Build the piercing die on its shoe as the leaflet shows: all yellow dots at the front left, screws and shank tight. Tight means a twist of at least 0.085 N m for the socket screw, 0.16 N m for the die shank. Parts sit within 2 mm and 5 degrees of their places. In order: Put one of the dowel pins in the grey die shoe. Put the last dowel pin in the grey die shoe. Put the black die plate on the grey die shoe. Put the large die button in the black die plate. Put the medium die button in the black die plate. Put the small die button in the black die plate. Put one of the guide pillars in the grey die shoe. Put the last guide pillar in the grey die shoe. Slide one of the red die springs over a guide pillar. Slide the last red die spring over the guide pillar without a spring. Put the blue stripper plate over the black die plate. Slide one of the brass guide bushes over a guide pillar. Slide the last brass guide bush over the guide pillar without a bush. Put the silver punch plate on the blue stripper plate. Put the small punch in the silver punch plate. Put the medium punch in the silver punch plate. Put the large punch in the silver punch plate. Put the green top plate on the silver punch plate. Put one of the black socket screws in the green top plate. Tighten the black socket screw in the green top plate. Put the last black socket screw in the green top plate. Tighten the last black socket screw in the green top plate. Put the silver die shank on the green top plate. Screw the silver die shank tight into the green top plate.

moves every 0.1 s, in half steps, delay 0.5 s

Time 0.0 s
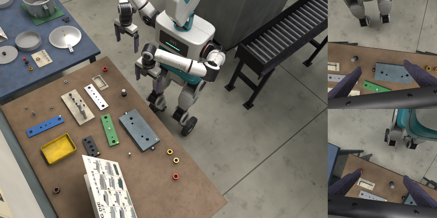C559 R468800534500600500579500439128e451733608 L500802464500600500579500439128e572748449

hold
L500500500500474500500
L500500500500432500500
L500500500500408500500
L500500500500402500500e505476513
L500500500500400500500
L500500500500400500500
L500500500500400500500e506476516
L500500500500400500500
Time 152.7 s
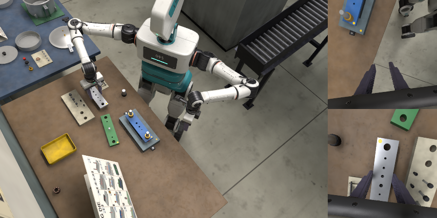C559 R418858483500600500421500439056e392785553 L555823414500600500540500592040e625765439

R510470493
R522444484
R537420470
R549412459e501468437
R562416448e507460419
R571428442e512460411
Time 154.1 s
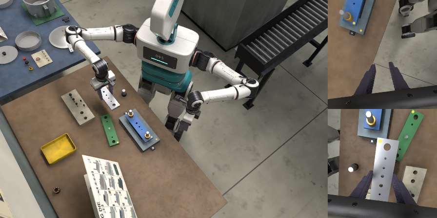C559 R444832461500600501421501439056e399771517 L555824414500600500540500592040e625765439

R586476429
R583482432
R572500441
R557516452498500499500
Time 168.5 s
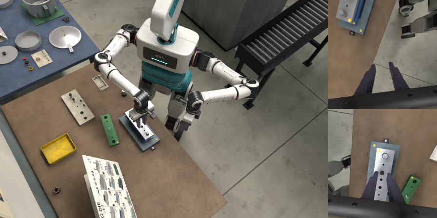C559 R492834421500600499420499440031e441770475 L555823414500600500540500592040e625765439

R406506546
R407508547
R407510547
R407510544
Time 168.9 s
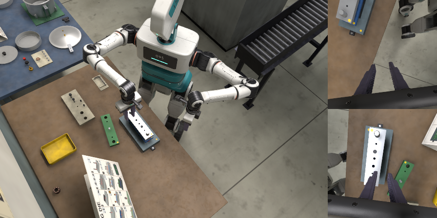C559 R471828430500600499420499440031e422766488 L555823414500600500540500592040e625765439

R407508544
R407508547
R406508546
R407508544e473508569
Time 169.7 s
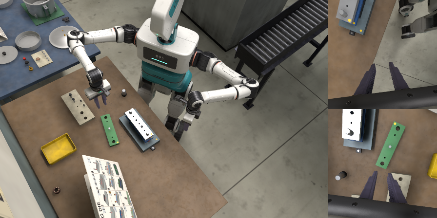C559 R430831450500600499420499440031e398772518 L555823414500600500540500592040e625765439

R411524542
R415534540
R430544533
R447548526
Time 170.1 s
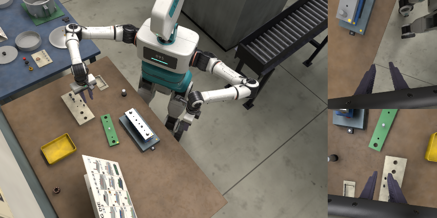C559 R409833460500600499420500440031e394775533 L555823414500600500540500592040e625765439

R467542516
R481532509
R492518504
hold
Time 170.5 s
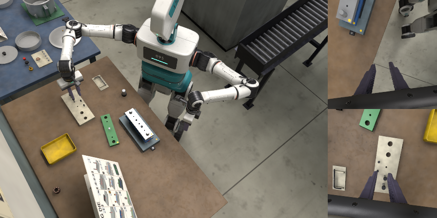C559 R393839467500600500420500440031e392778541 L555823414500600500540500592040e625765439

hold
hold
hold
R500514500
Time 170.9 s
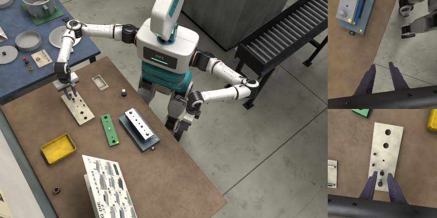C559 R387847470500600500420500440031e392782545 L555823414500600500540500592040e625765439

R500528500
R502530501e500500503
R502524501
R500512500
hold
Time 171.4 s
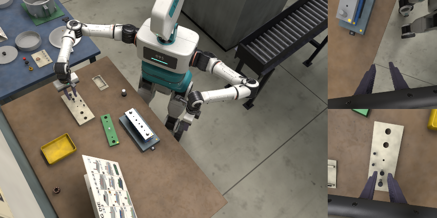C559 R386849470500600500420500440031e392782546 L555823414500600500540500592040e625765439

hold
R500500500500500500476
hold
hold
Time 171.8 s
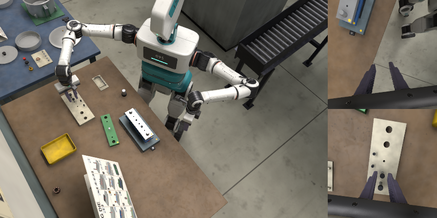C559 R387854471500600500420500440031e392782546 L555823414500600500540500592040e625765439

hold
hold
hold
R500498500
R500484500
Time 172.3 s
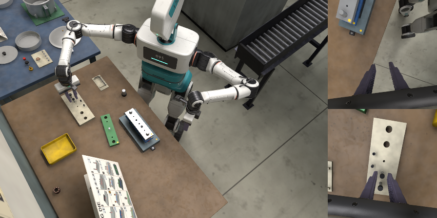C559 R386854471500600500420500440014e392782546 L555823414500600500540500592040e625765439

R500468500
R500456500
R500454500
R500468500
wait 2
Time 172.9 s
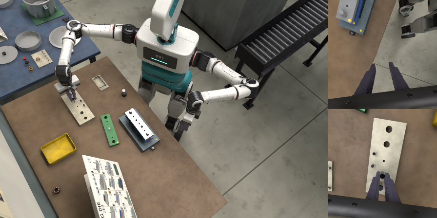C559 R386852471500600500420500440014e392782546 L555823414500600500540500592040e625765439

hold
hold
R513480495
R529458487
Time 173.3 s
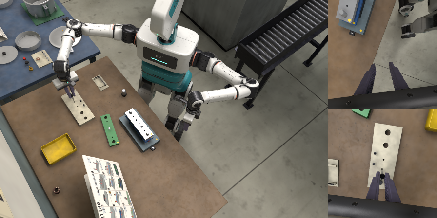C559 R386844471500600500420500440014e392780546 L555823414500600500540500592040e625765439

R548438478
R563430471
R576434466
R584446462e510468448
R589460458e513466448
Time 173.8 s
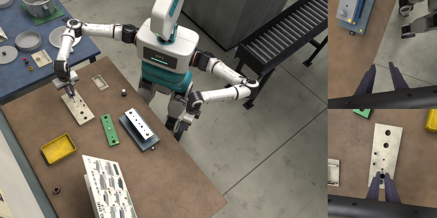C559 R388842470500600500420500440014e392780545 L555823414500600500540500592040e625765439

R594470459
R596480458
R596486456
R597490454
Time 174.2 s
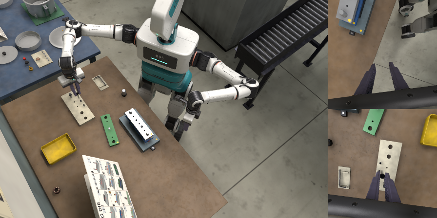C559 R403827463499600500420499440014e393773535 L555823414500600500540500592040e625765439

R599490455
R597492457e539480432
R596492456e546476432
R597490454
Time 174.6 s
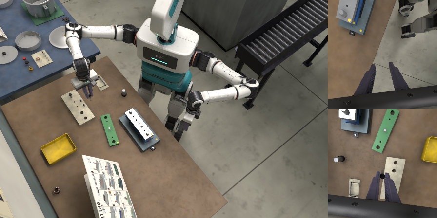C559 R423821454499600500420499440014e398768521 L555823414500600500540500592040e625765439

R597492457
R597492457497500500500
R599492455
R599498455
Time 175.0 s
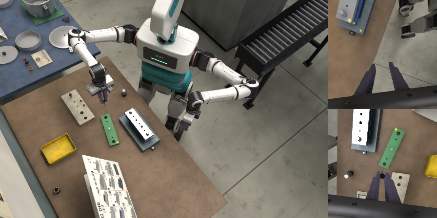C559 R442819446499600500420500440014e404765509 L555823414500600500540500592040e625765439

R595508457
R577524464
R560536471
R538538481
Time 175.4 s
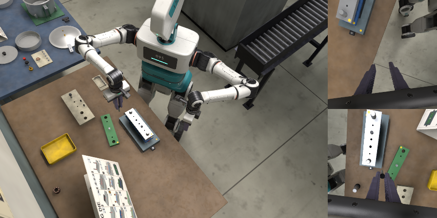C559 R466817435499600500420499440014e421760490 L555823414500600500540500592040e625765439

R523532489
R510518497
hold
hold
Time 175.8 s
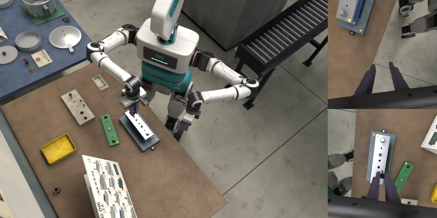C559 R483819428499600500420499440014e433761482 L555823414500600500540500592040e625765439

R498500499
hold
R498508499
R500516500
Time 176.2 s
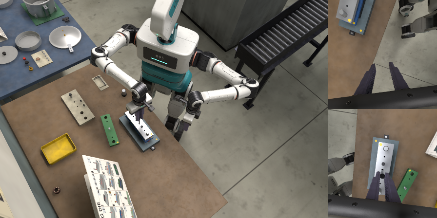C559 R490826425499600499420499440014e437764479 L555823414500600500540500592040e625765439

R500516500
R498514499
R500518500
R500526500
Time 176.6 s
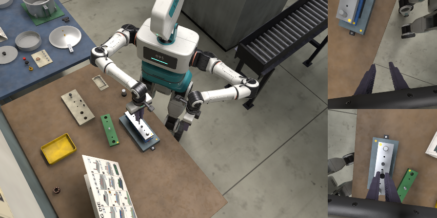C559 R489826425499600499420499440014e437764479 L555823414500600500540500592040e625765439

R500536500
R500544500
R500538500
R500526500
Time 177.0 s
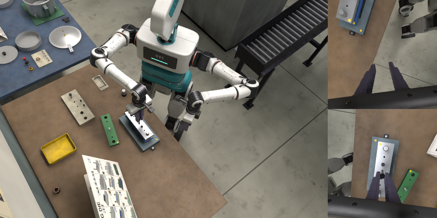C559 R489829425499600499420499440014e437766478 L555823414500600500540500592040e625765439

R500512500
hold
hold
R500500500500500500515
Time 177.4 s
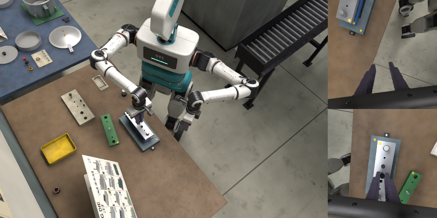C559 R489838425499600499420499440014e436770477 L555823414500600500540500592040e625765439

R500500500500500500512
hold
hold
hold
hold
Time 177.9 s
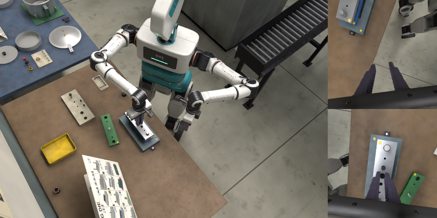C559 R489840425499600499420499440014e436771477 L555823414500600500540500592040e625765439

hold
hold
R499478502500500500507
R491456506e496472509
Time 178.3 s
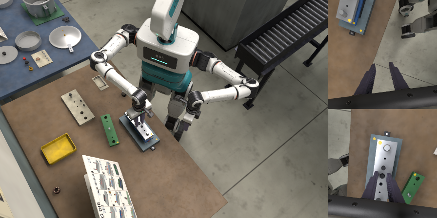C559 R489840425499600499420499440026e436771477 L555823414500600500540500592040e625765439

R463444518e474464523
R435448532
R415466543
R407484547
R406498548503500500500
R406504548
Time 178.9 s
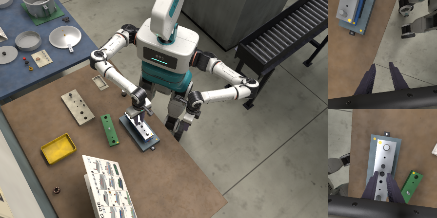C559 R488836425499600499420499440026e435768478 L555823414500600500540500592040e625765439

R405508547
R405508547
R406508548
R406508548
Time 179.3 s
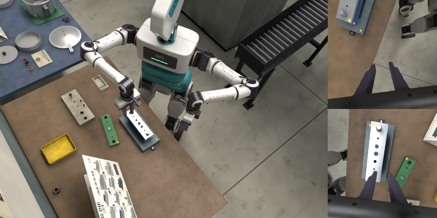C559 R469828435500600498420499440033e417765493 L555823414500600500540500592040e625765439

R405508547e462510576
R405508547
R406508548
R406510548
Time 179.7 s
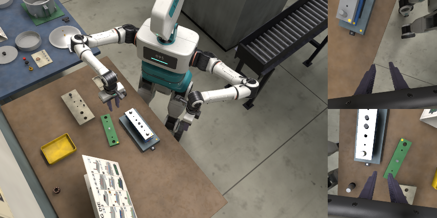C559 R451829444500600499420499440033e406767505 L555823414500600500540500592040e625765439

R405508547
R406508546
R406512546
R406516548
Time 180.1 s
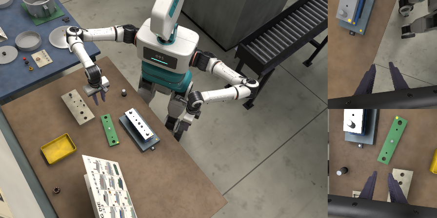C559 R427831455500600499420500440033e396772526 L555823414500600500540500592040e625765439

R407524547e498512555
R414532544
R428542535
R447548526
